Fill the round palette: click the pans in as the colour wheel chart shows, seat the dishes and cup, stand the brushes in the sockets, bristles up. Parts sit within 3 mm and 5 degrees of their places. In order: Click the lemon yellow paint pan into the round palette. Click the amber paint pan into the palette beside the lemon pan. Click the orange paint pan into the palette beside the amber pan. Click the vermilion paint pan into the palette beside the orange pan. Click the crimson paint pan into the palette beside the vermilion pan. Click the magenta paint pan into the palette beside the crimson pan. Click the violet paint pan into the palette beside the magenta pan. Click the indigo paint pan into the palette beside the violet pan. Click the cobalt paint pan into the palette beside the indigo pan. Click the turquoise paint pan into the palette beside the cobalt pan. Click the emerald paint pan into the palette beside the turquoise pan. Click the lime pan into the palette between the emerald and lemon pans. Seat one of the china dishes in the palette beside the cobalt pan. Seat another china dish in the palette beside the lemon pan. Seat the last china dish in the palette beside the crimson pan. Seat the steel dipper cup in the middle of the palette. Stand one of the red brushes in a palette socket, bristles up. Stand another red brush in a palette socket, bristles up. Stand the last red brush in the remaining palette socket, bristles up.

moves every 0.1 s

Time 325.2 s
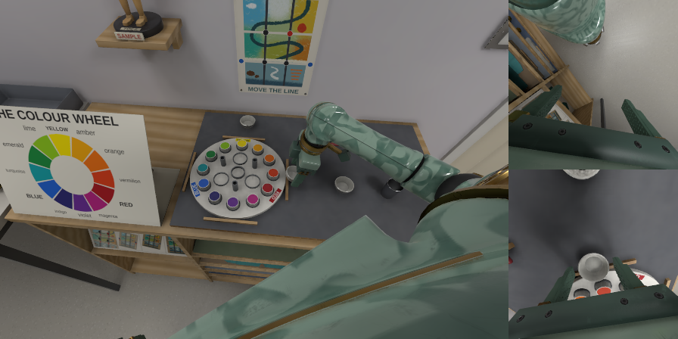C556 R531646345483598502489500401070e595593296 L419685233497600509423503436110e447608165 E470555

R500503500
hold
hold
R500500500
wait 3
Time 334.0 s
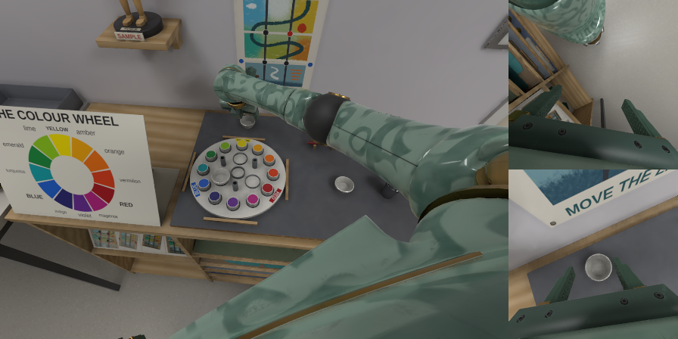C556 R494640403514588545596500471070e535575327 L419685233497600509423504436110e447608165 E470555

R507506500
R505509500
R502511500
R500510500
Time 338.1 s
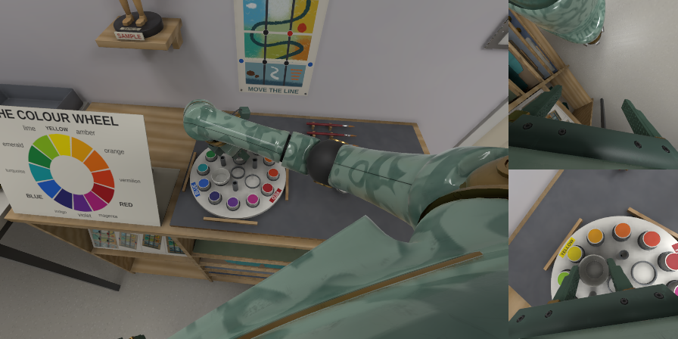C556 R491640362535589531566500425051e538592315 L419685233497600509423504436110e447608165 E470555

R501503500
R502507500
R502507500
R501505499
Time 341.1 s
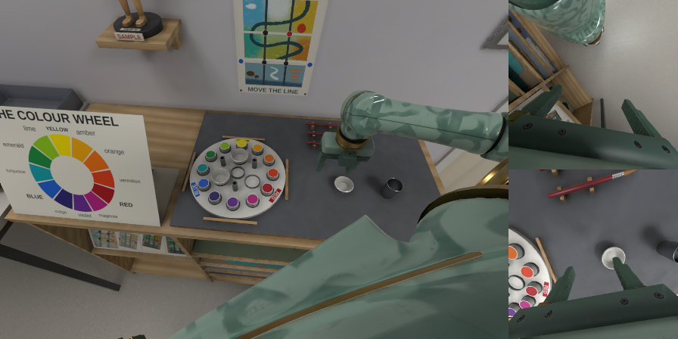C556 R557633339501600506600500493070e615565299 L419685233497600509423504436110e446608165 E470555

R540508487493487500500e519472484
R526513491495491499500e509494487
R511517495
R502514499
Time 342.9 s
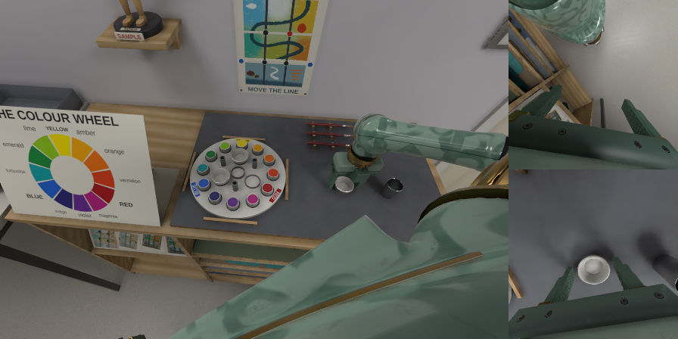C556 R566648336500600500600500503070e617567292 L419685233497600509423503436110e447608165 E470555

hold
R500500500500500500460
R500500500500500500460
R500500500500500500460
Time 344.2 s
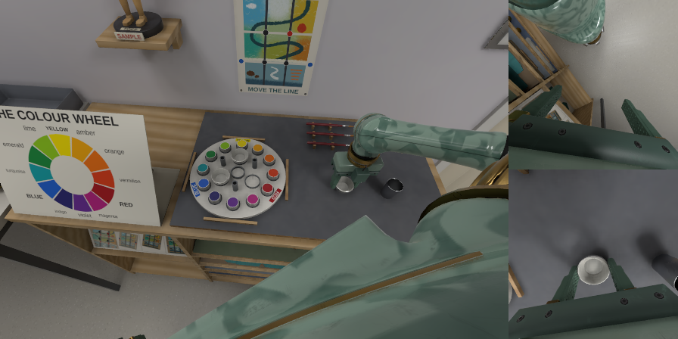C556 R565646336500600500600500505052e618566293 L419685233497600509423503436110e446608165 E470555

R476476501500489500500
R461480502500484500500e483519515
R454486503499482500500e475533515
R451490503500481501500e468535516
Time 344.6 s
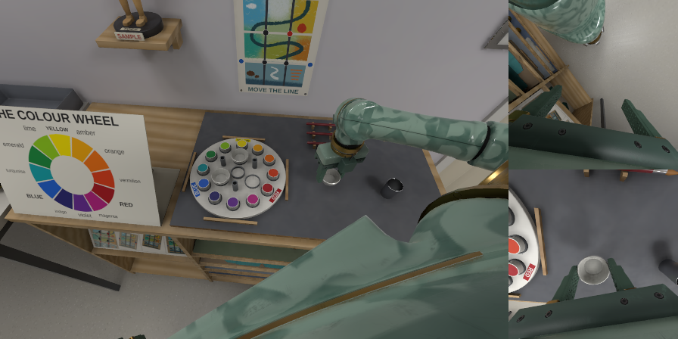C556 R551637337501600500596499526052e611572300 L419685233497600509423503436110e447608165 E470555

R450492503500481501500e464533517
R451494503500482501500e461529518
R450496503501482501500e458525518
R451497503501482501500e457521517
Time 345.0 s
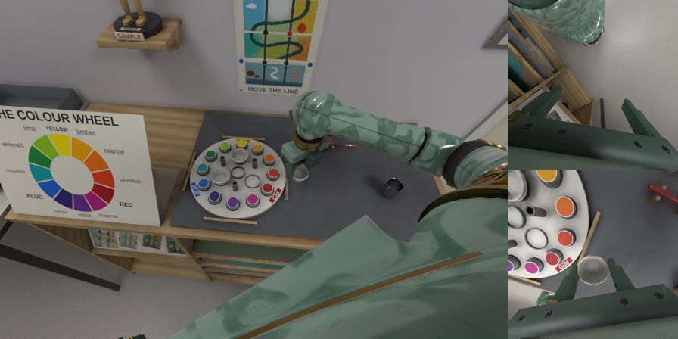C556 R529635338500600500585500553052e594585308 L419685233497600509423503436110e447608165 E470555

R450498502500482500500e454518516
R451499502500482500500e454514513
R452501502501482501500e455512509
R456504502501484501500e458511505
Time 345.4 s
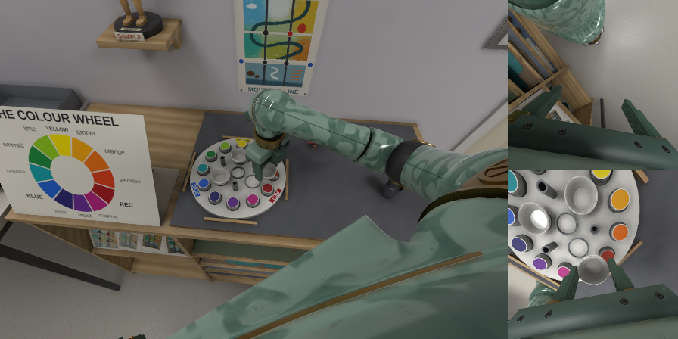C556 R507635340500600500567500575052e573591314 L419685233497600509423503436110e447608165 E470555

R474510501500490501500
R492515500
R501514499
R502508499
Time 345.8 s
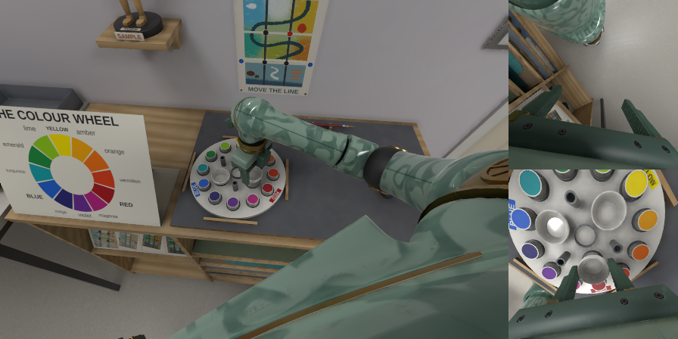C556 R500640340500600500560501580052e566595312 L419685233497600509423503436110e446608165 E470555

R500503500
hold
hold
hold
hold
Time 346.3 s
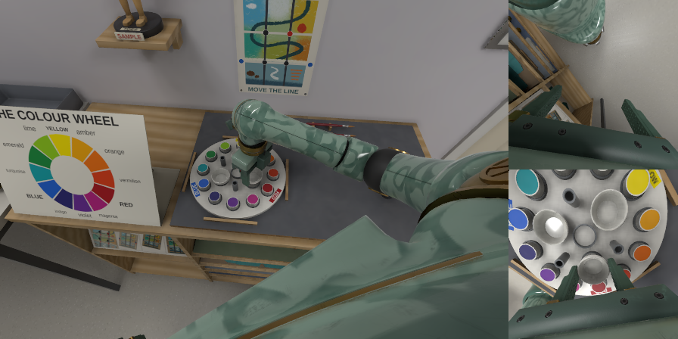C556 R500641340500600500560500580052e566595312 L419685233497600509423503436110e446608165 E470555

R500504499
R500508498
R500508498
R500506499
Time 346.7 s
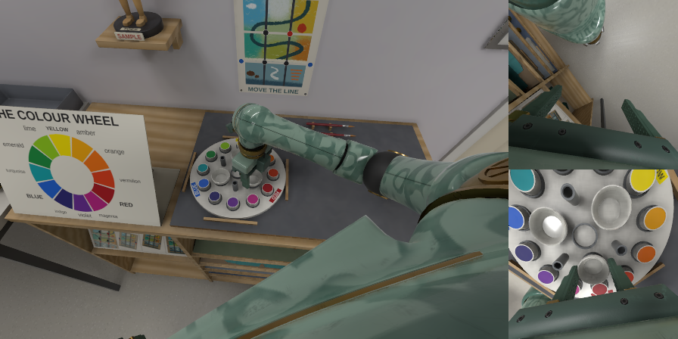C556 R500644339500600500560501580052e566596311 L419685233497600509423503436110e447608165 E470555

R500504500
R500503500
R500502500
hold
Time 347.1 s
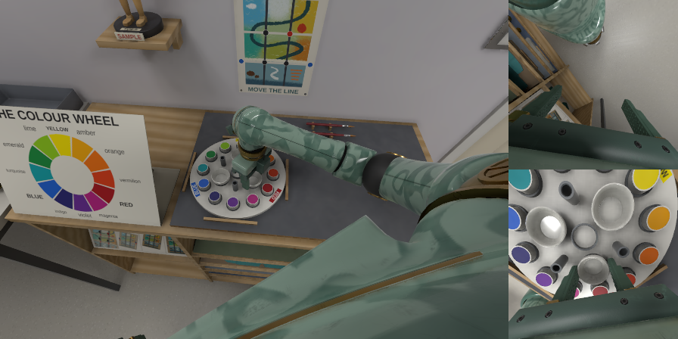C556 R500645340500600500560500580052e566597311 L419685233497600509423504436110e447608165 E470555

hold
R500501500500500500510
hold
hold
hold
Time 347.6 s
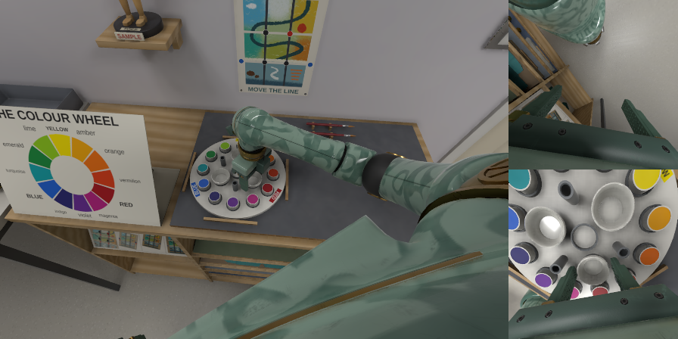C556 R500646340500600500560500580062e565597310 L419685233497600509423504436110e447608165 E470555

hold
hold
R501488500
R505477499501501500500
R520474498502504502500
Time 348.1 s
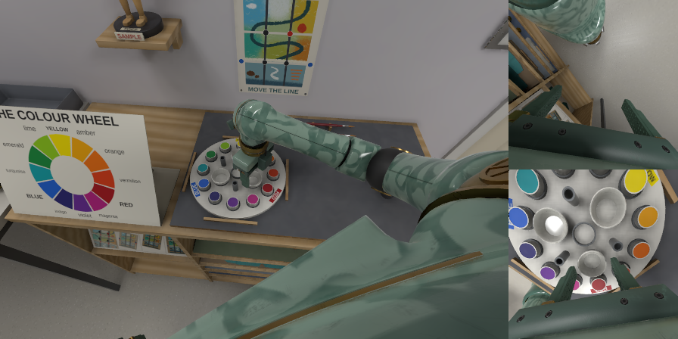C556 R502639339499600501561500579062e567595312 L419685233497600509423504436110e447608165 E470555

R535476497502507503500e541489497
R545482496502508503500e549487490
R549488496503509503497e553483485
R550491496503509503500e555478481
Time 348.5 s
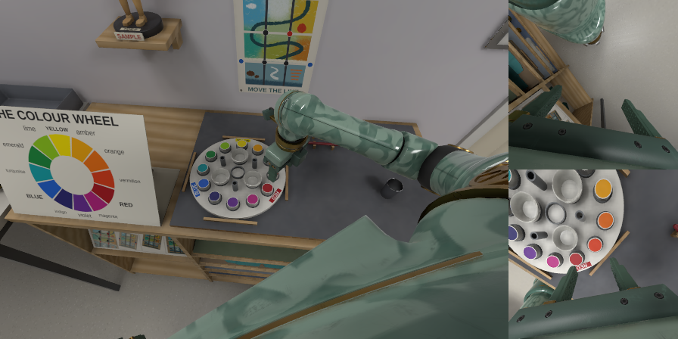C556 R521632338494600507571500571059e588589308 L419685233497600509423504436110e447608165 E470555

R551493496503509503500e554472478
R551495496503509503500e553465476
R550496496503508503500e550456477
R544496496503507502500e541449483
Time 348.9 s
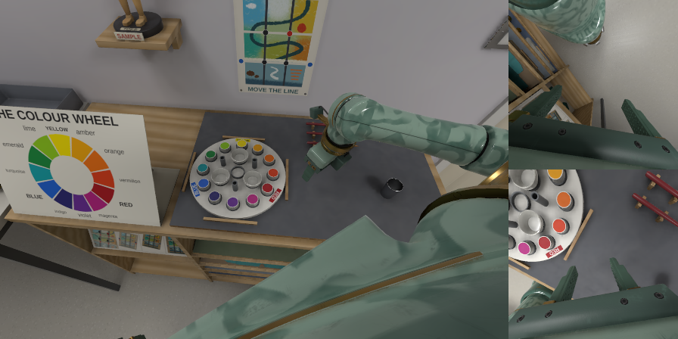C556 R543629336490599513579500561059e611573298 L419685233497600509423504436110e446608165 E470555

R535496497503506502500e529460482
R531497497502505502500e520491467
R539498497503506501500e514518446
R550498496504508501500e511522433
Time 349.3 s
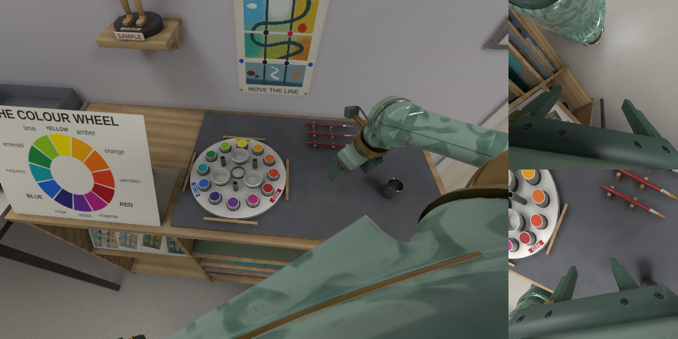C556 R559627335487597519584501554059e622567282 L419685233497600509423504436110e447608165 E470555

R555499495504509501500
R553500495504509501500
R552501496504509501500
R553501495504509501500e489514451
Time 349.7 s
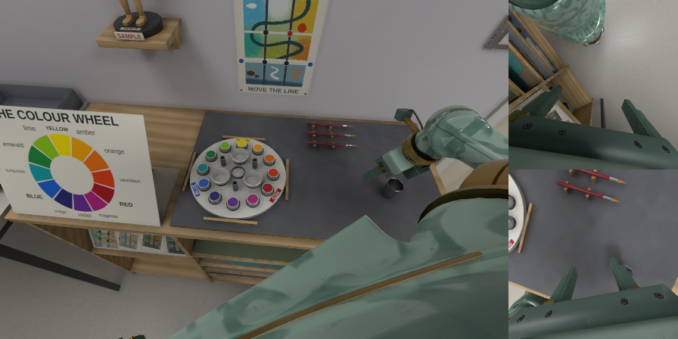C556 R583627333487595527590500543059e623571256 L419685233497600509423504436110e447608165 E470555

R549505495504508501500e482523457
R541510495504507501500e483519469
R524514497502505500500e488513484
R508517499
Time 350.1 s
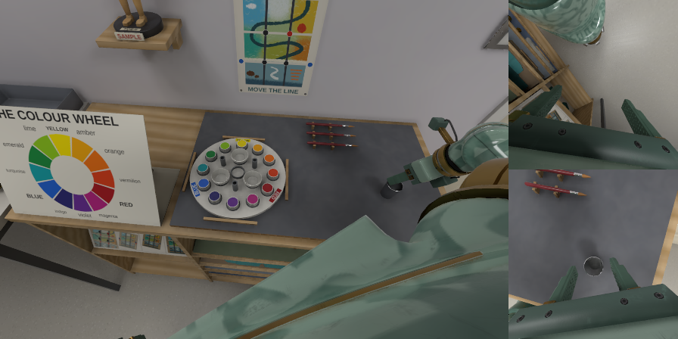C556 R597631332488594532594500535059e617579243 L419685233497600509423504436110e446608165 E470555

R500514499
R499508499
hold
R500501500
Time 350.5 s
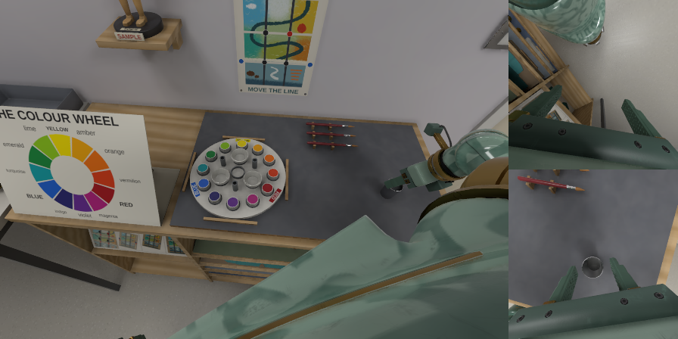C556 R597634332489594532594500535059e615581242 L419685233497600509423504436110e446608165 E470555

hold
hold
hold
R497507500500500501500
R496514501
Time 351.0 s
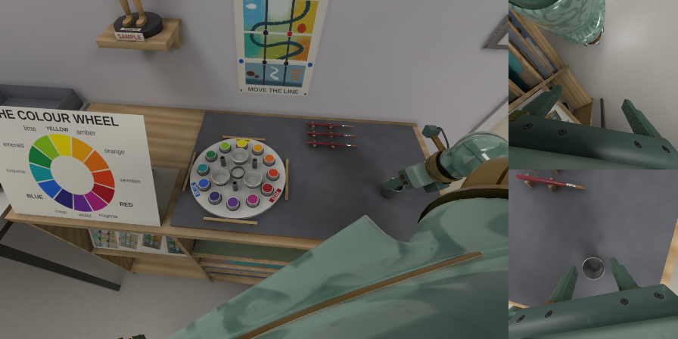C556 R596637332488594532594500535059e615581243 L419685233497600509423504436110e446608165 E470555

R497514501
R499512499
R500508499
R500505500
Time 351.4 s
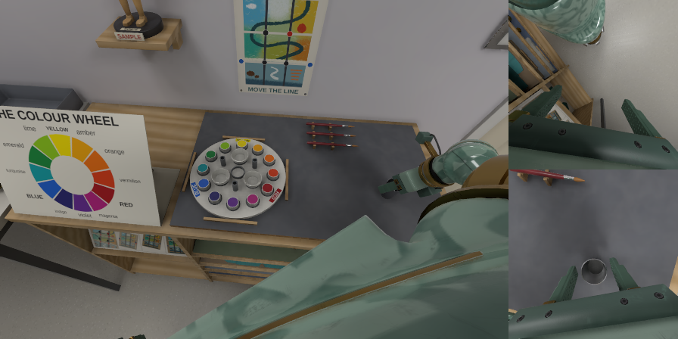C556 R596642332488594532594500535059e613584243 L419685233497600509423504436110e446608165 E470555

hold
hold
R500499499500500500460
R500500499500500500460
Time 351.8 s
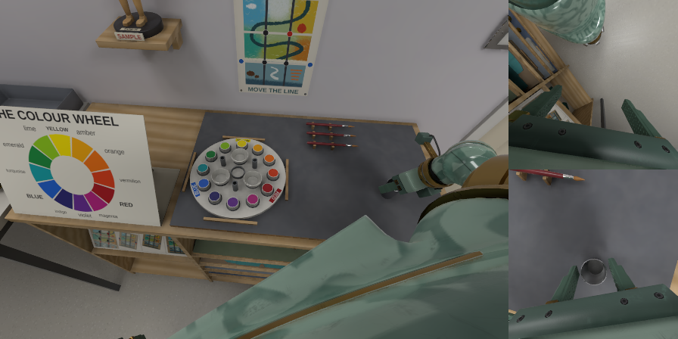C556 R596642332488594532594500535041e613584243 L419685233497600509423503436110e446608165 E470555

R500500500500500500460
R500500500500500500490
R500500500500500500490
R500500500500500500490
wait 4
R499488500
R495476501e507492502
